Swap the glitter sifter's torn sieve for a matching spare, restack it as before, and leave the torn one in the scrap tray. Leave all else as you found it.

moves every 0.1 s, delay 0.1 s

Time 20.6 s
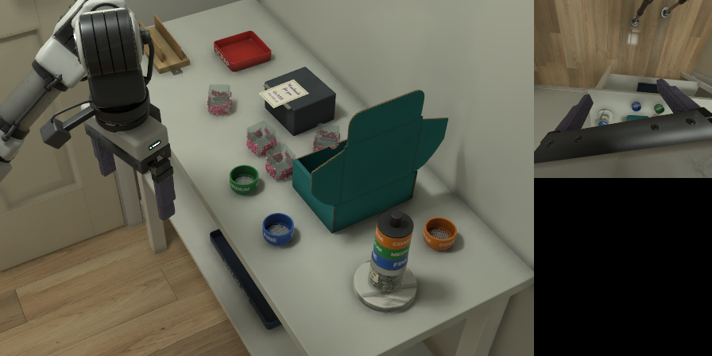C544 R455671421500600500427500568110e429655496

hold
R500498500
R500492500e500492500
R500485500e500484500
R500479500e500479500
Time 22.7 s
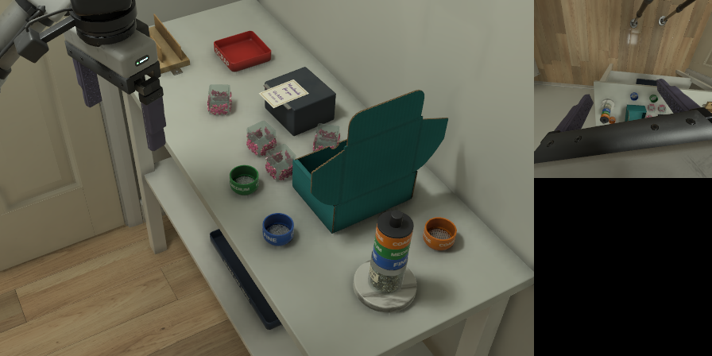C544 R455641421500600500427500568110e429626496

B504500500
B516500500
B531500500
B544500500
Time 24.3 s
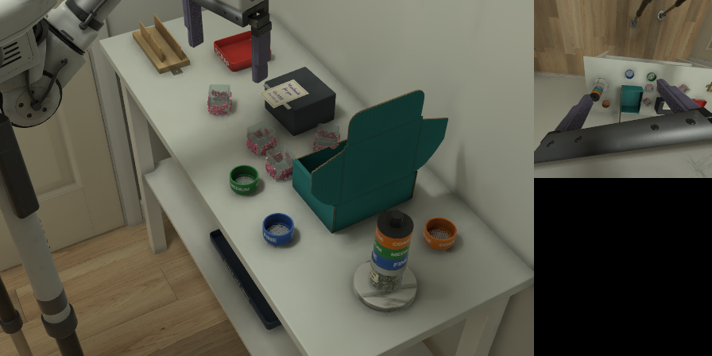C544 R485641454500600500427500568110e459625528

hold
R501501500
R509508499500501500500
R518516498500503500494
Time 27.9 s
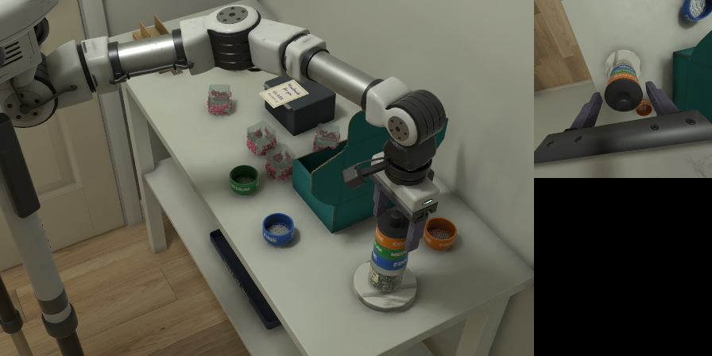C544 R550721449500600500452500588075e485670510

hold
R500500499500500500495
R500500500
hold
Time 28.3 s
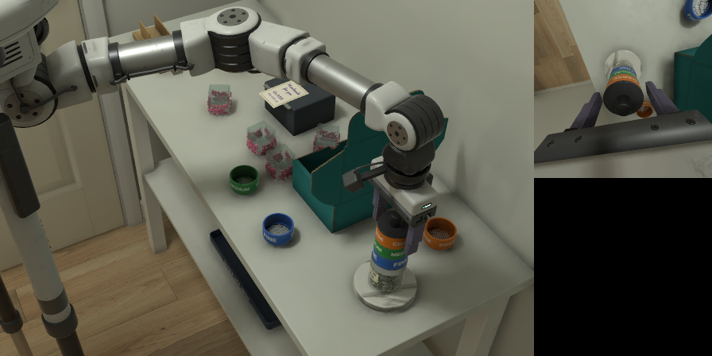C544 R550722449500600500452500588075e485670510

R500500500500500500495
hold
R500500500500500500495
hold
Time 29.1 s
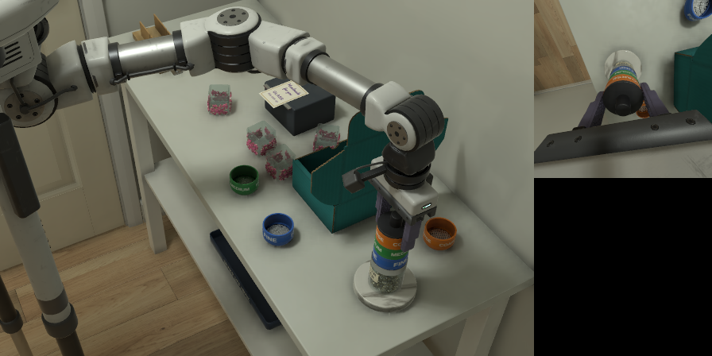C544 R550722449500600500452500588058e485670510

hold
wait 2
R499488499
R496478497
R484479488
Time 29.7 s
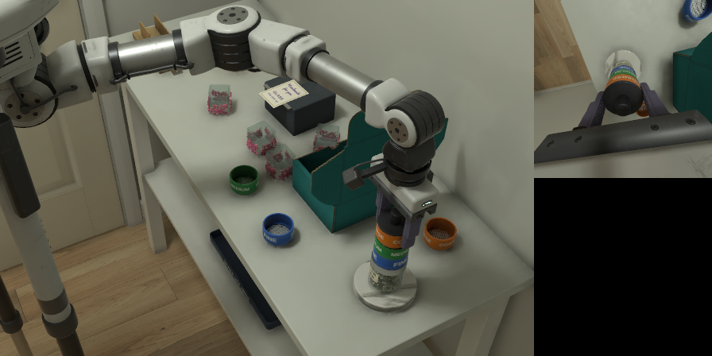C544 R549719449500600500452500587058e485669510

R471490478
R463504472
R461517471
R466529475
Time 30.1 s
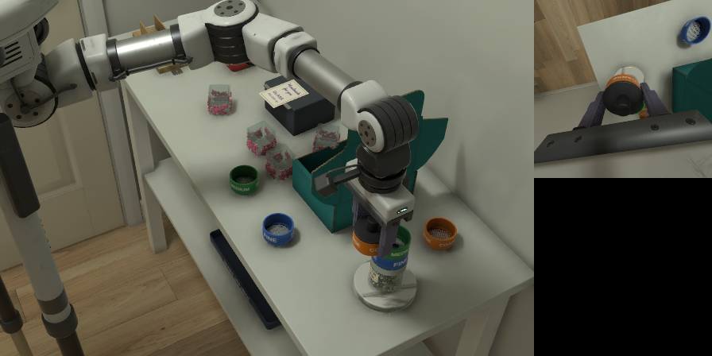C544 R537717439501600500452500587058e484666511

R474536480
R483541487
R491543493
R497544497
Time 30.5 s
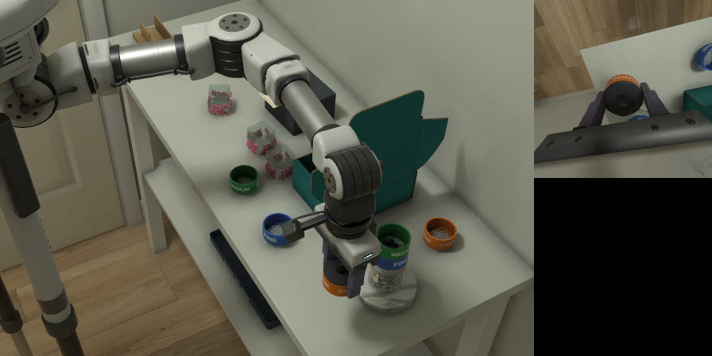C544 R527733432500600500452500587058e485673511

R499544499
R500537500
R500529500
R500520501
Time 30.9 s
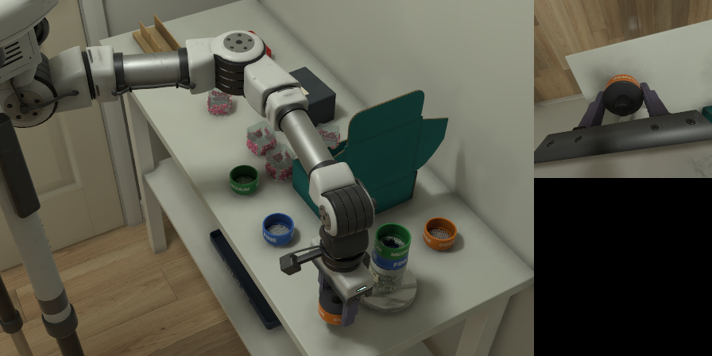C544 R527750431500600500452500588058e485682510

R500513500500500500516
R501506500
R500502500
hold
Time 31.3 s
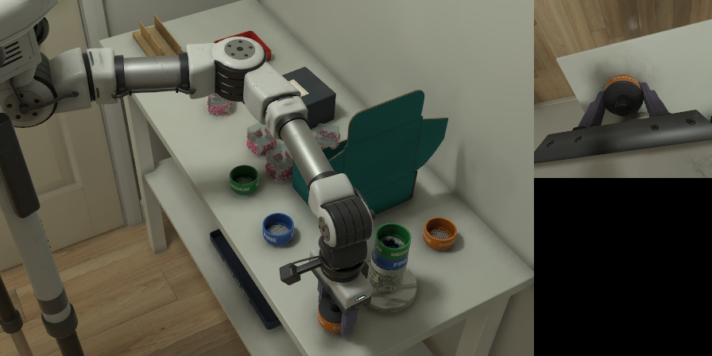C544 R527754431500600500452500588059e485685510

hold
hold
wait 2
R501488500
R501474501
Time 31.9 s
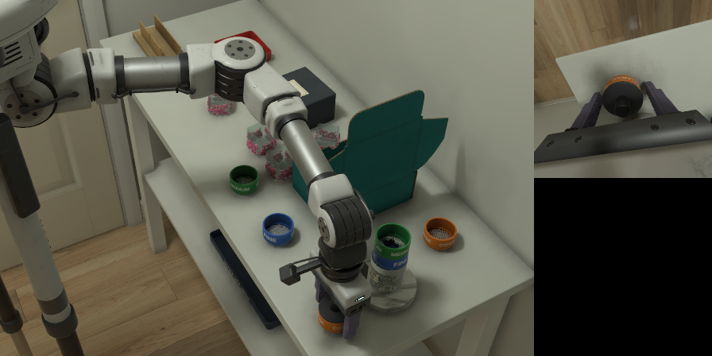C544 R526754431500600500452500588074e485685510

R504461503e500483503
R508453506500500500503
R515451512
R522453517500500500504
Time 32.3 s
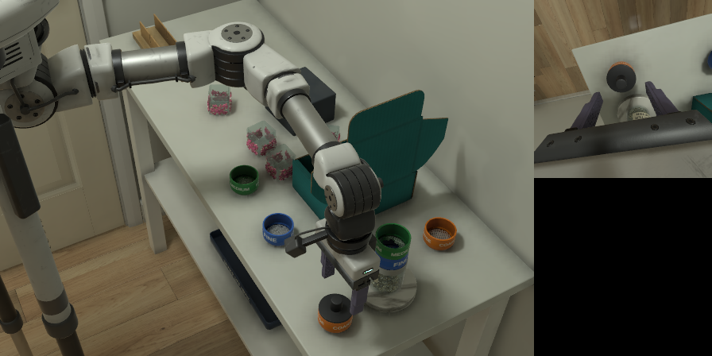C544 R529737433500600500452500588074e485678511

R528459521
R532464524
R533468525
R531473523
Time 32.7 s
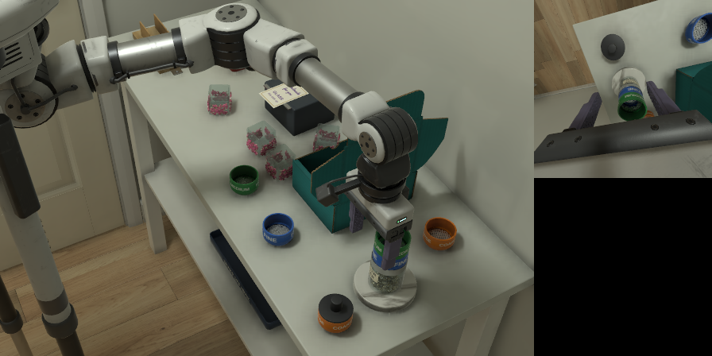C544 R541720443500600500452500587078e484669512

R522488516
R513502510
R505506504
R502503501
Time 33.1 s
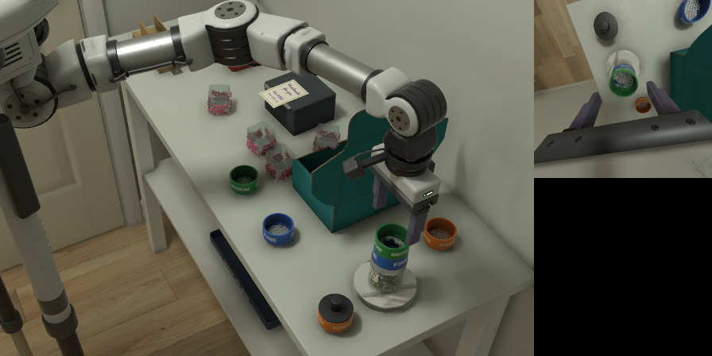C544 R550716449500600500452500588078e484667510

hold
hold
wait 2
R499507500
R499515500500500500497
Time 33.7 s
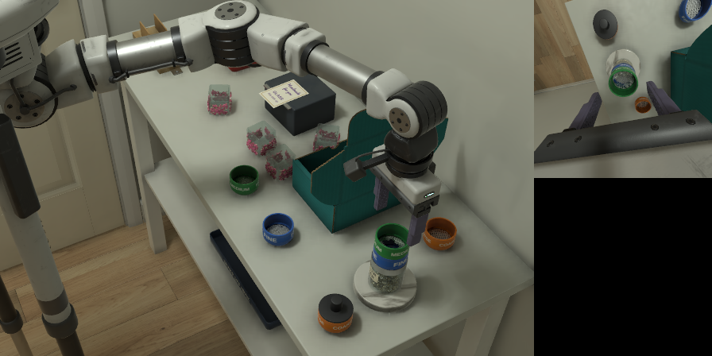C544 R550716449500600500452500588078e484667510

R500522500
R500525500
R500522500
R500515500
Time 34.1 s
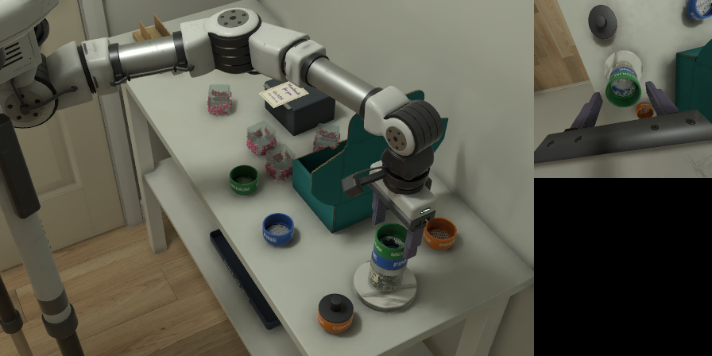C544 R549726449500600500452500587075e485671511

R500507500
hold
R500500500
R500500500500500500495
hold
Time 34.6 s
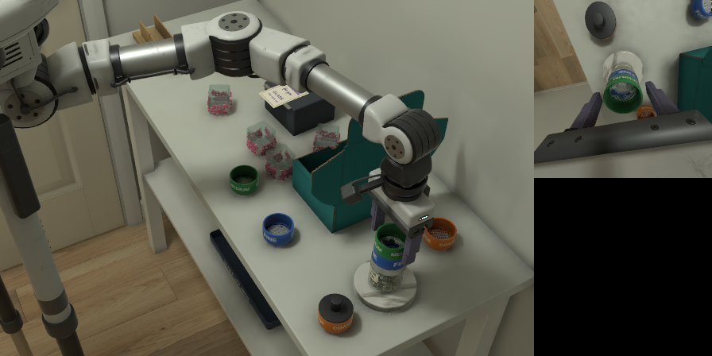C544 R549729449500600500452500588075e485673511

R500501500
R500501500500500500495
hold
R500500500500500500495
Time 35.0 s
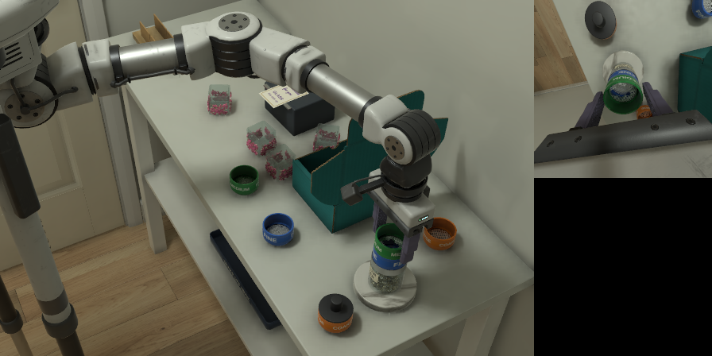C544 R550729449500600500452500587065e485673511

hold
R500499500500500500495
hold
R500500500500500500495
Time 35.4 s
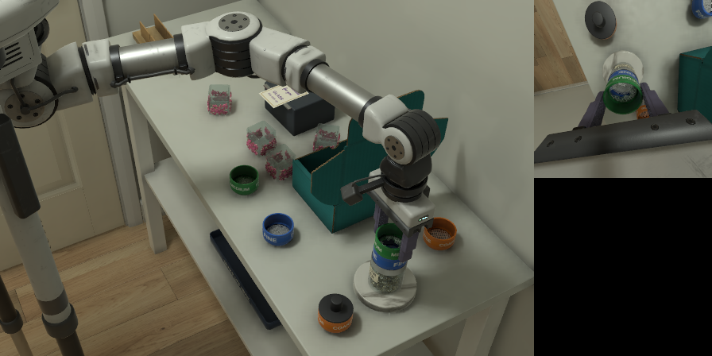C544 R550729449500600500452500587058e485673511

hold
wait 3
R500487500
R500473500
R500458499
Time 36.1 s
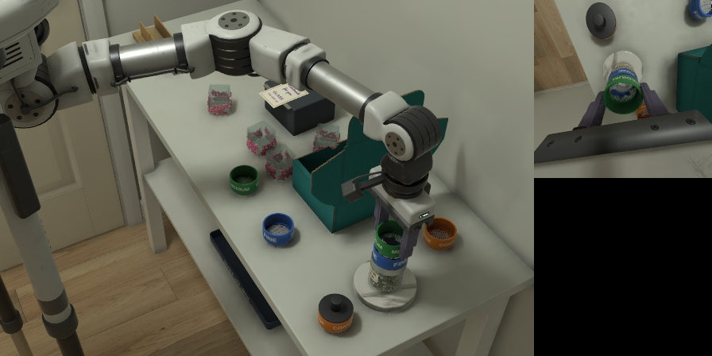C544 R550725449500600500452500587058e485672511

R499450500
R500445500
R500444500
R499443501
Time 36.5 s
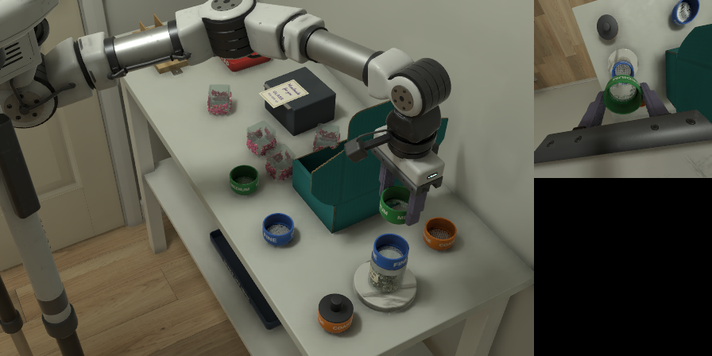C544 R550704449500600500451500587058e484662509

R498444504
R496446511
R494449519
R489459531500499500500
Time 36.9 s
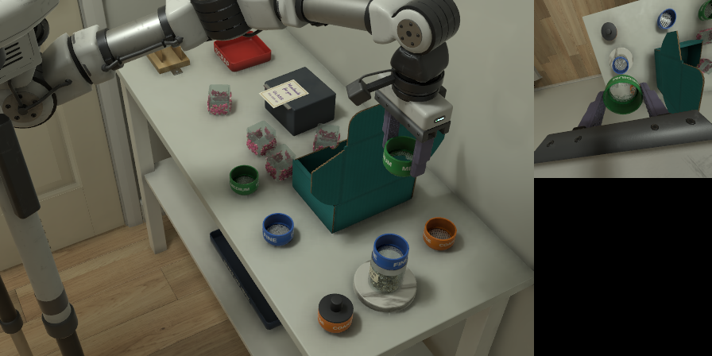C544 R548680452500600500452500587058e481650505

R485471542500497500500
R483486549500497501500
R482499552500497501500
R481508552500497501500e482509551
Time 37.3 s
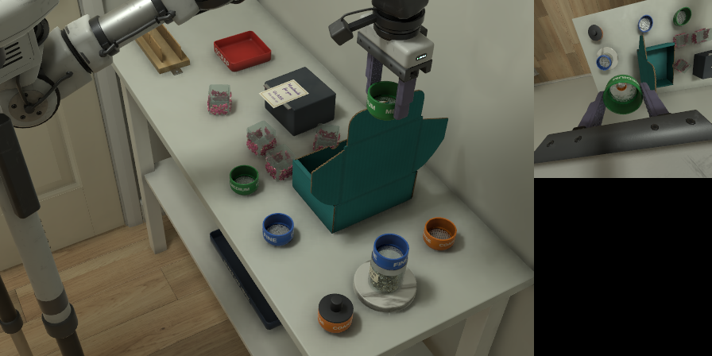C544 R542670470500600500449500586058e476644517

R481513552500496500500
R481517552
R481517551500497501500
R482517551500497501500e468500539
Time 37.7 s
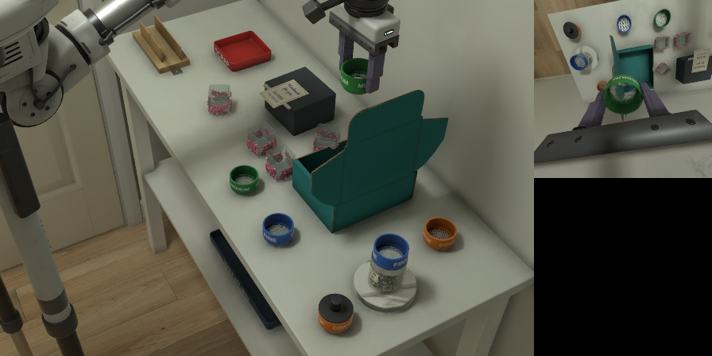C544 R533676492501600500445500583058e467648539

R482517551500497500500e465497536
R481516551500497500500
R482517551500497501500
R482517551500497501500
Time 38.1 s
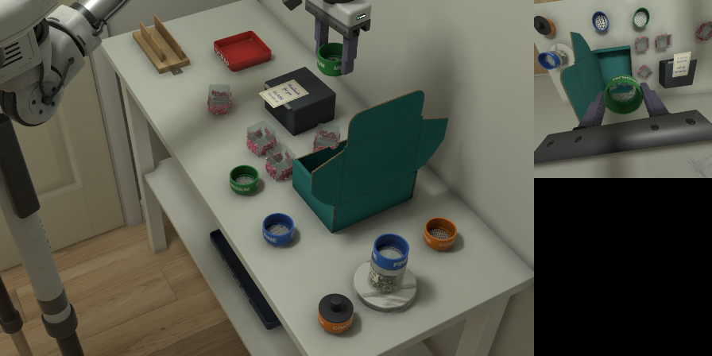C544 R525683514500600500441501581058e452649555

R482517550501497500500
R482516550501497500500e464498521
R482517551500497500500e464495518
R481516551500497500500
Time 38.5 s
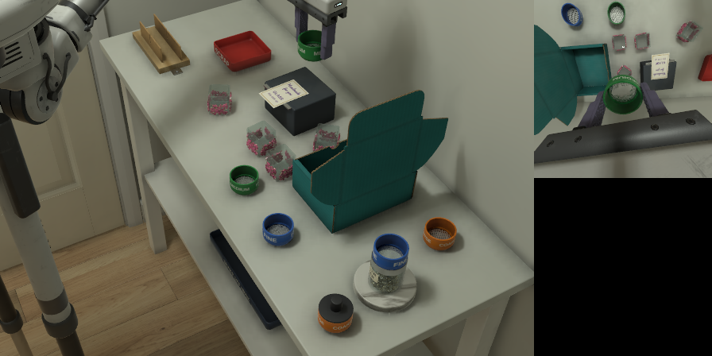C544 R518690536500600500437500578058e439653566

R481517551500497500500
R482517551500497500500
R482517551500497500500
R482517551
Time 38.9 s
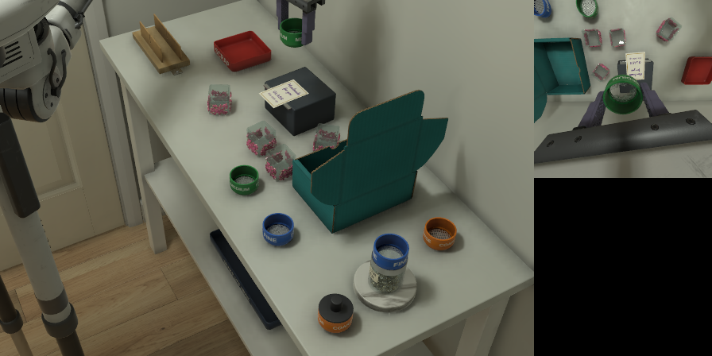C544 R509697558500600500434500575058e425656574

R482516551501497500500
R482517551501497500500
R481517551500497500500
R481517550500497500500
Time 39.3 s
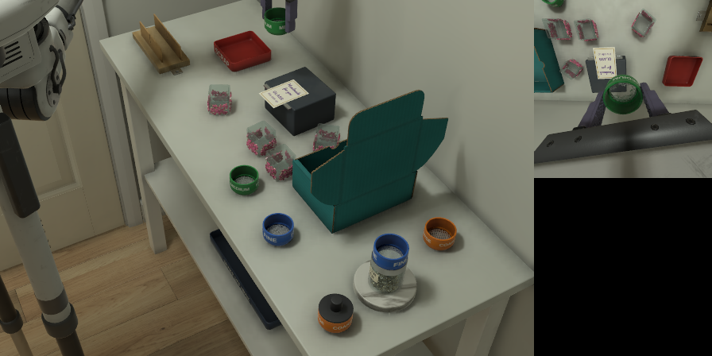C544 R501705579500600500431500573058e414661578

R482517551500497500500
R482516551501497500500
R482517551501497500500
R482518550501497500500
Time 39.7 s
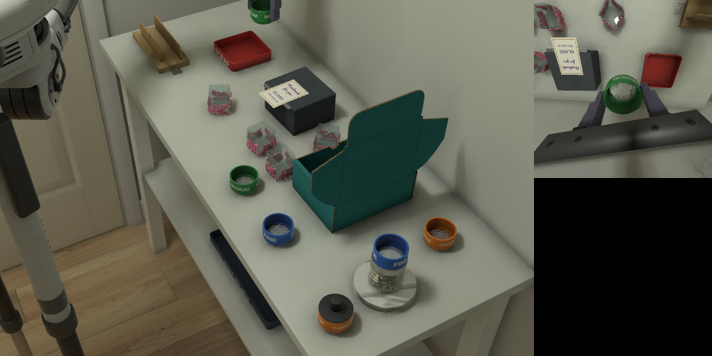C544 R493712601500600500428500569058e408665579

R482521549500497500500
R484528544500497500500
R486536538
R491543527501499500500
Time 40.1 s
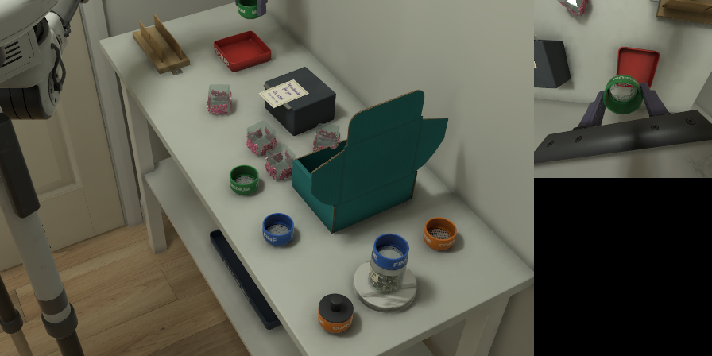C544 R486722621500600499425501566058e406670580

R494546518
R498539508
R500527502
R500513500
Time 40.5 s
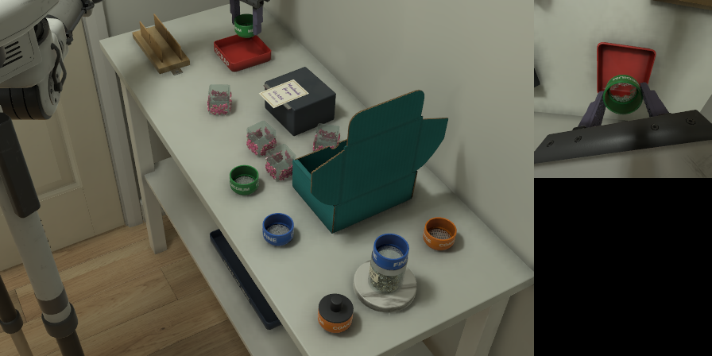C544 R484740628500600500425500566058e407679581

R500504500
hold
hold
R494508496
R489516493
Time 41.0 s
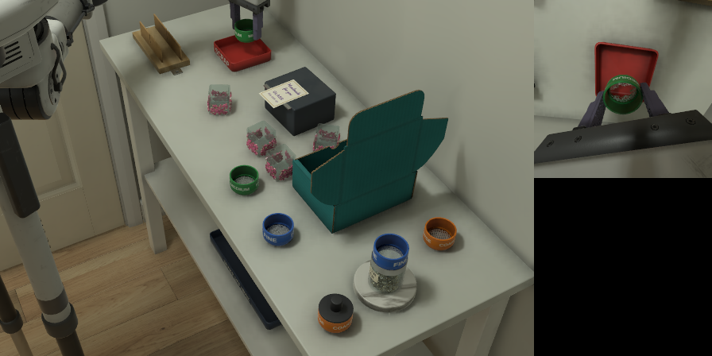C544 R483742628500600500425500566058e407681581

R490522494
R496522497
R499519500
R500512500500500500511
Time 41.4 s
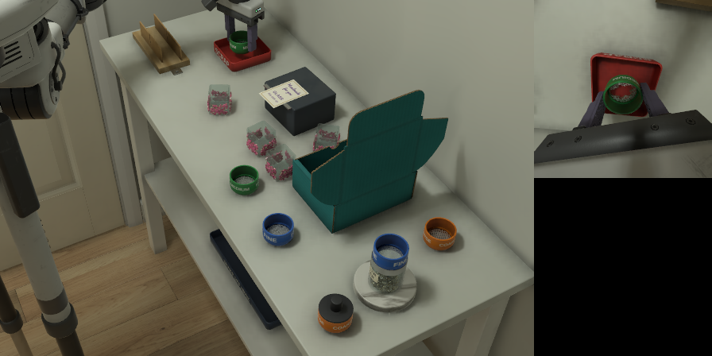C544 R480750626500600500425500566058e403685581

R500506500
hold
hold
R500500500
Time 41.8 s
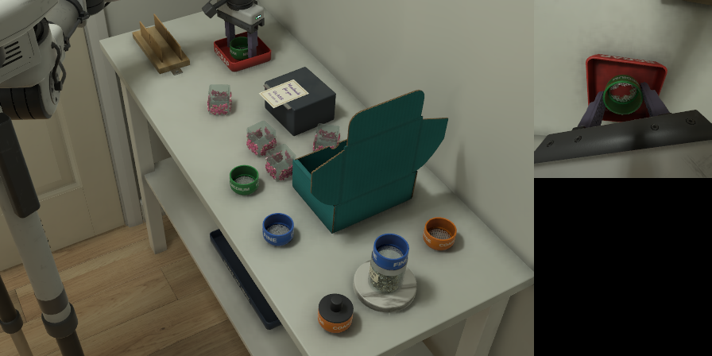C544 R480754626500600500425500566066e403687581

hold
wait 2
R500489500
R500475499
R501462495
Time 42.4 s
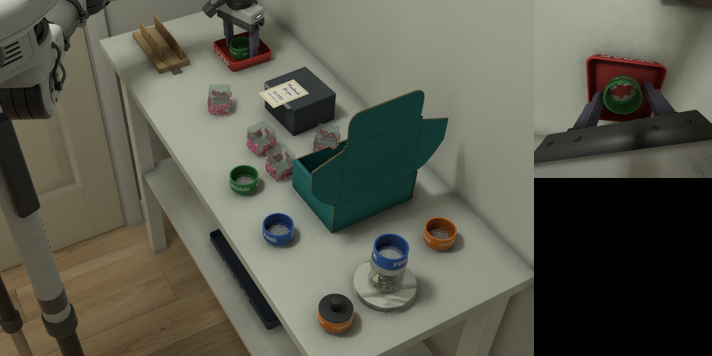C544 R480752626500600500425500566069e403686581

R501455488
R501457476
R501464464500500500503
R501478455e486491500
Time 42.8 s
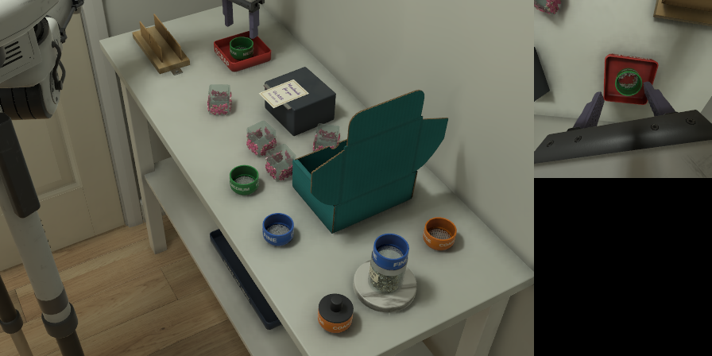C544 R481735620500600500425500566069e400677581

R502490449e488498500
R502500446
R503505446
R503508446
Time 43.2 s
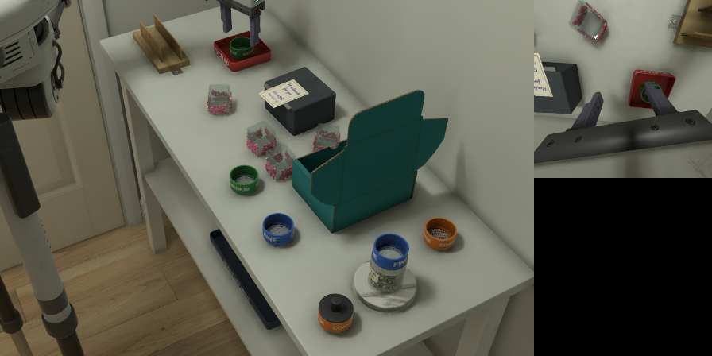C544 R481729600500600501425500566072e394674581

R503508445499500501503
R502507445
R502507446
R503507446
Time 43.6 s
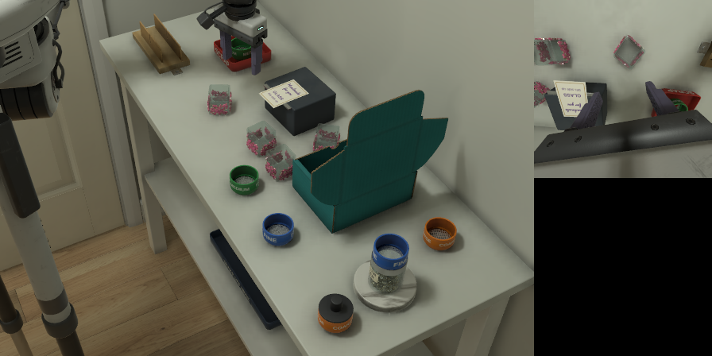C544 R483732576500600501425499566075e393675581

R503507446
R503507446
R502507446499500500503
R502507447e523506499
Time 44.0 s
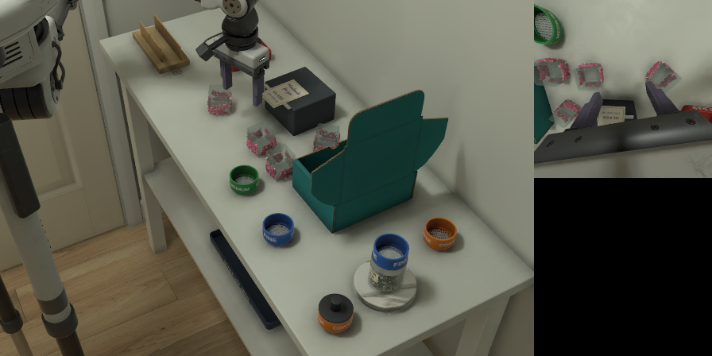C544 R484735553500600501425499566075e399675581

R502507447500500500504e528508498
R503507446e532507497
R503507446e535504495
R502507449e536504493
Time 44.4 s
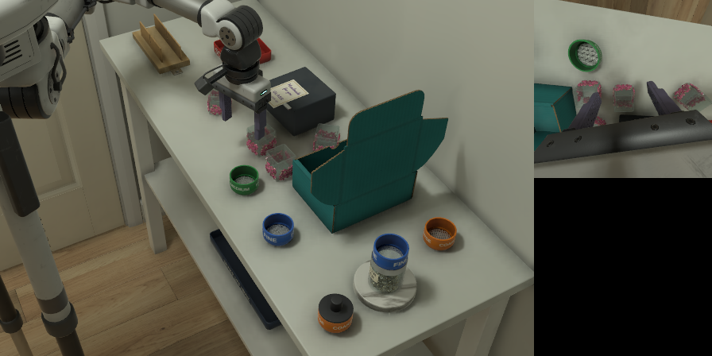C544 R485737530500600501425499566079e411678580

R502507454e533503493
R501511469
R500514485
R500510495
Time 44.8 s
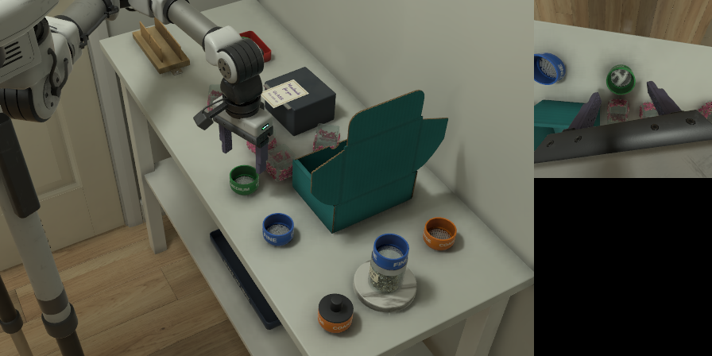C544 R486741512500600501425499566079e425679577

hold
hold
hold
R501511502500500500497
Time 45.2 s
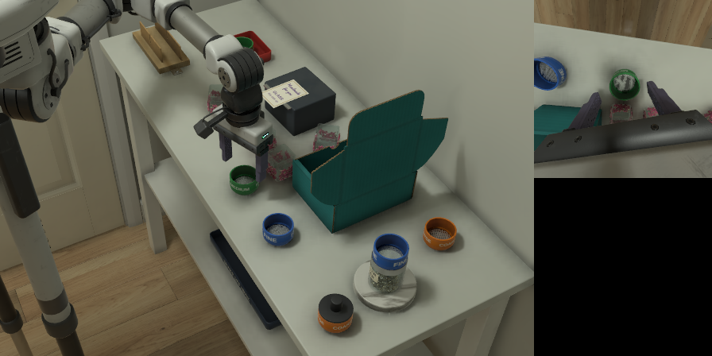C544 R486744510500600500425500566079e426681576

R501522503500500500495
R500525503
R500521502
R500513501
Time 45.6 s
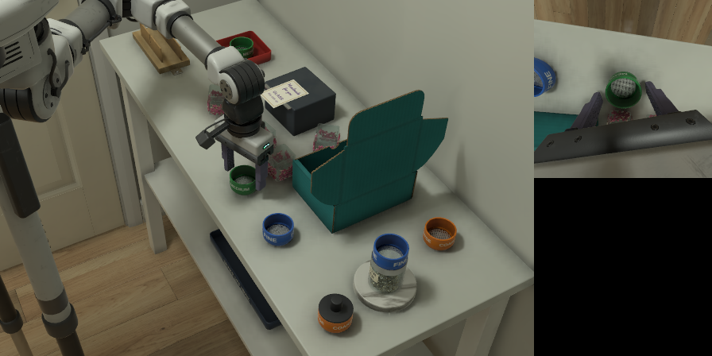C544 R486752511500600500425499566074e425684576

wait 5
R500500500500500500495
hold
hold
hold
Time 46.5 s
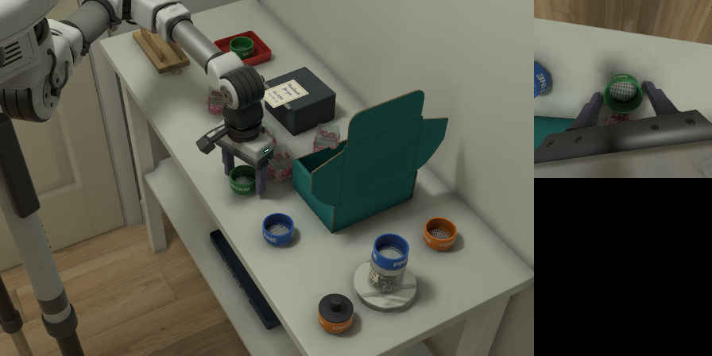C544 R486754512500600500425500566074e425685576

R500500500500500500495
hold
R500500500500500500495
hold
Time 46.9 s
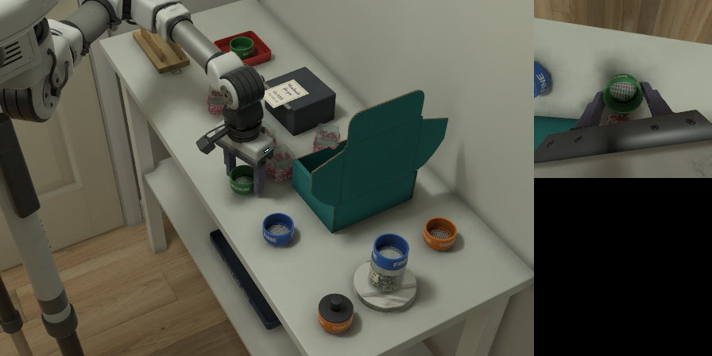C544 R486754512500600500425500566064e425685576

R500500500500500500495
hold
R500500500500500500495
hold
R500493500
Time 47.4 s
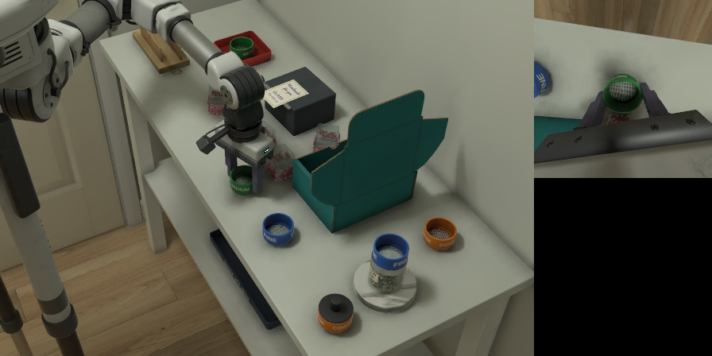C544 R486754512500600500425500566058e425685576

R500481500
R500467499
R500455496e502481501
R500449490
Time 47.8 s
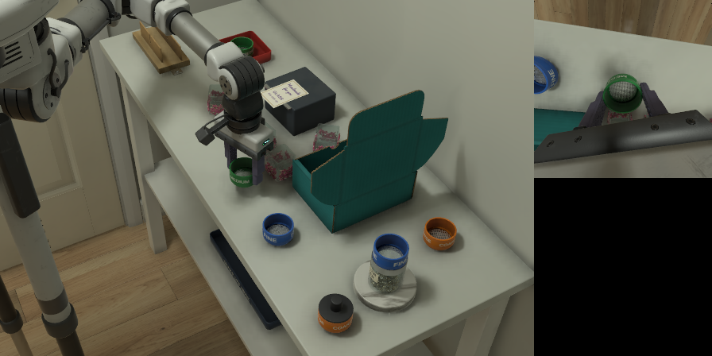C544 R486747511500600500425500566057e425681577

R500449481
R500454471500501500500
R500461461500503500500
R500471453500505500500
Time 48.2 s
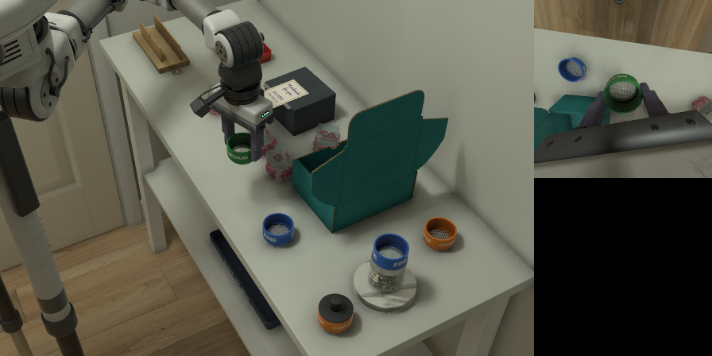C544 R486726504500600500425500566057e431671574

R500481447500506500500
R501490445499505500500
R502496444499505500500
R507498444499505500500
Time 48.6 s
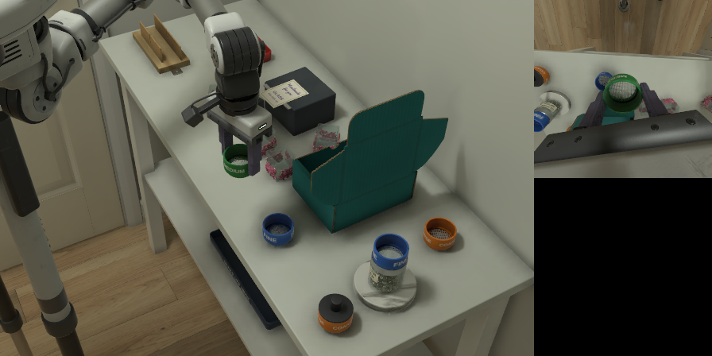C544 R486716482500600501430500572057e449664563

R514499445500505500500
R524499451500506500500
R534499458499506500500
R543499467499506500500
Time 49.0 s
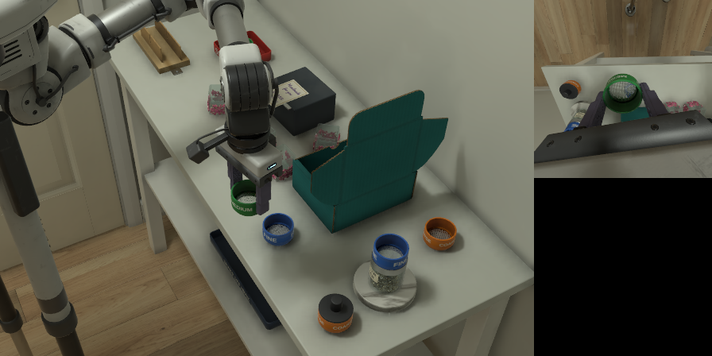C544 R492716459500600501436499577057e467661545

R551499477500506499500
R555499487500506499500
R557499495499505499500
R558499500499504499500
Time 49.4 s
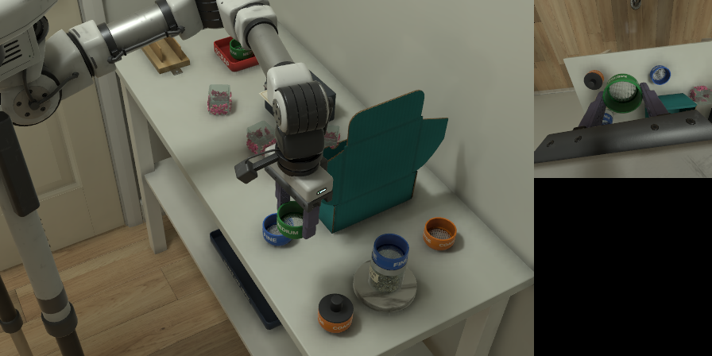C544 R512715448499600500443499582057e477662530

R559499503500504499500
R558499503500505499500
R555499502500505499500
R544504502
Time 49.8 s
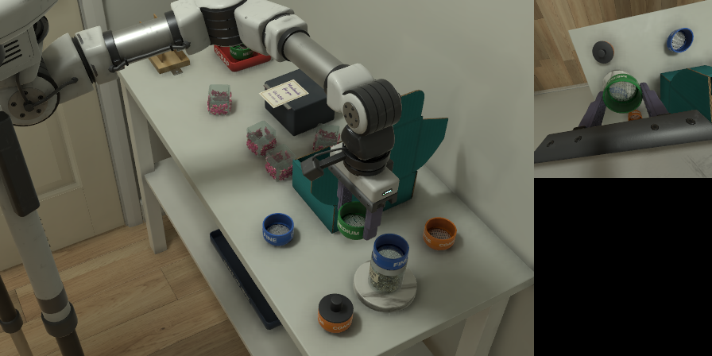C544 R537714448499600500449500586057e482664518

R527511503501502499500
R513512503
R505507503
hold
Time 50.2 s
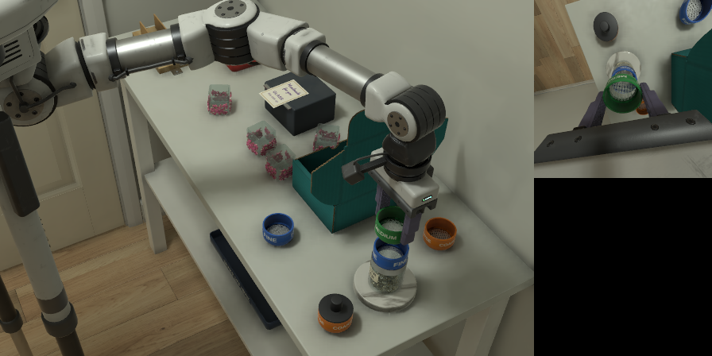C544 R549718448500600500452500588057e484666510

hold
hold
R500500500
R500501500
R500508501
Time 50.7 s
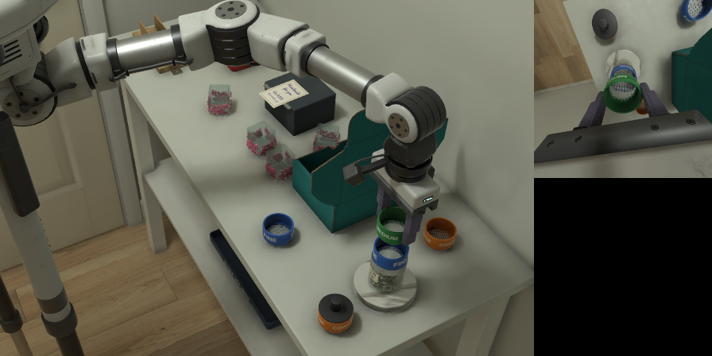C544 R550718449500600500452500588057e484666510

R501515501
R501517501
R500515501
R500512501
